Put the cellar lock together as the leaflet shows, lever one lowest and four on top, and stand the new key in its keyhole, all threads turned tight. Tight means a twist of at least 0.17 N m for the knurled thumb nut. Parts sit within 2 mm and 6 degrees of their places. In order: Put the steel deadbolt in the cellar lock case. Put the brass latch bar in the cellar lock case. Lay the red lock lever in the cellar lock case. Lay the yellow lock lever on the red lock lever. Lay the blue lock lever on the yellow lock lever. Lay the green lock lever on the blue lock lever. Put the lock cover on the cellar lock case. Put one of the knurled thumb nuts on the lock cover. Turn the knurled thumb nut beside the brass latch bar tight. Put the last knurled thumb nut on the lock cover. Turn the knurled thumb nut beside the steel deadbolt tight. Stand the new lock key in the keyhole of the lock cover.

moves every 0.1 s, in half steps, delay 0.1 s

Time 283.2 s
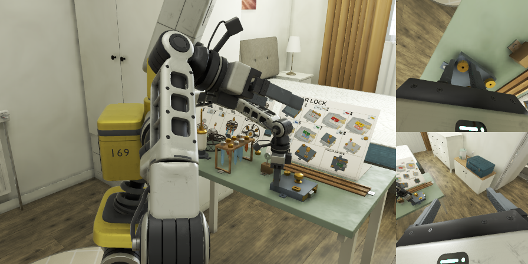C521 R538543394589542520531478408110e492573334 L575658529500600500535500594034e523582576

L500500500500492500500
L501500502500450500500
L500500500500406500500e502498499
L500500500500386500500
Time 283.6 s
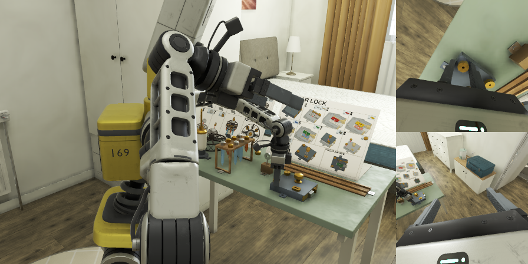C521 R538543394589542520531478408110e492573334 L575658529500600500522500598034e523582576

L500500500498382501500
L498502501498382501500
L500500500500384500500
L500500500500384500500
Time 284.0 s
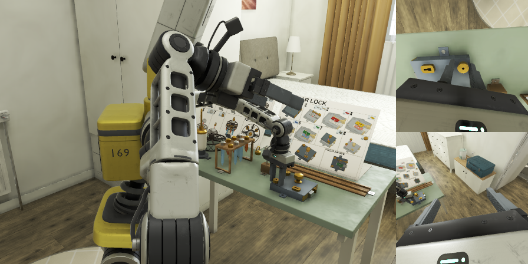C521 R538543394589542520531478408110e492573334 L574658529500600500438500578034e523583576

L500500500500382500500e502500499
L500500500500382500500
L500500500500384500500
L498500501500384500500
